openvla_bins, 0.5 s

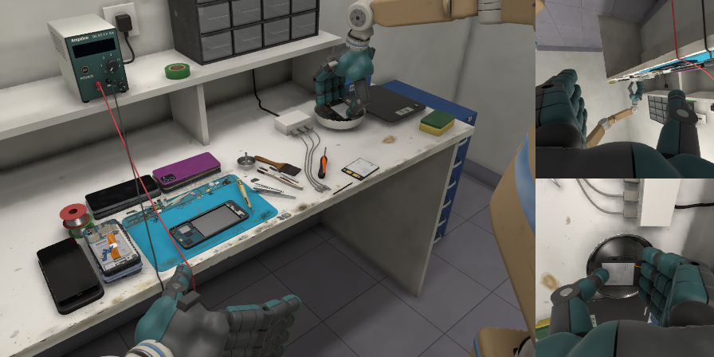R 213 -222 1294, -10 70 70, -58 -62 53, 58, tips 0 -43 180, 43 41 184, 14 41 184, -14 41 184, -43 41 184. L -60 194 701, 41 -15 90, -87 -36 34, 156, tips 0 97 180, 43 -93 183, 14 -93 183, -14 -93 183, -43 -93 183. Camera 1398, -2 -82 -58

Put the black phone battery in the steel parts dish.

128 136 133 128 128 128 71 128 128 128 128 128 128 128 128 128 128 128 128 128 128 128 128 128 128 128 128 128 255 128 128 128 128 128 128 128 128 128 128 128 128 128 128 128
